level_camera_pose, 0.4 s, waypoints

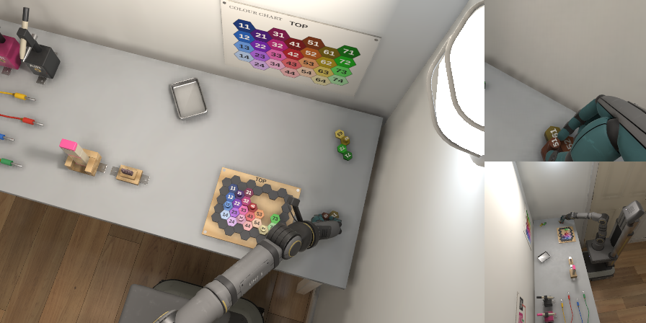R 210 1318 272, 8 87 48, 99 0 -17, 9, tips 13 24 104, 13 53 105, 5 37 61. Base. Camera 2144, 0 95 30, 100 0 0
R552829318508587548599500483009t500500500i500500500m500500500 B500500500

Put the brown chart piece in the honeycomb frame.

R553830319508587548599500483001t500505500i501495501m500500502
